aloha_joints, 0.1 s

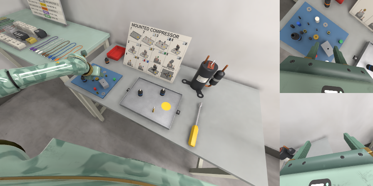R joints -40 52 44 127 24 -46 -109, 420 -570 292, 88 -39 -28, -43 -90 -6, 110. L joints 54 64 -67 102 61 -66 -107, 539 385 111, 53 7 -85, 14 -99 0, 48. Torso joints 339. Base. Head 14 55. Camera 135 17 604, 55 14 -82, 24 -97 0
[0.942, 1.124, -1.172, 1.777, 1.061, -1.151, -1.867, 0.44, -0.702, 0.913, 0.772, 2.214, 0.413, -0.802, -1.899, 1.00, 0.339, 0.000, 0.000, 0.000, 0.240, 0.963]

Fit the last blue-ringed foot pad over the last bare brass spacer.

[0.932, 1.200, -1.164, 1.669, 1.141, -0.988, -2.098, 0.44, -0.702, 0.913, 0.771, 2.215, 0.413, -0.804, -1.898, 1.00, 0.339, 0.000, 0.000, 0.000, 0.240, 0.963]
